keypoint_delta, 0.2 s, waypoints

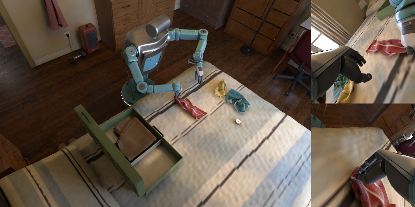R 305 1391 1177, 2 99 -10, 54 8 84, 0, tips 15 31 124, 22 45 124, 5 44 124. L 475 1252 1255, 4 99 -13, -27 14 95, 39, tips 15 -20 124, 21 -74 125, 4 -74 125. Base. Camera 1409, 6 79 61, 100 -7 0

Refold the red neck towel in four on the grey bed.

R496494495505501507505499507t502515496i498491496m500498498 L500501500t500500500i500500500m500499500 B500500500
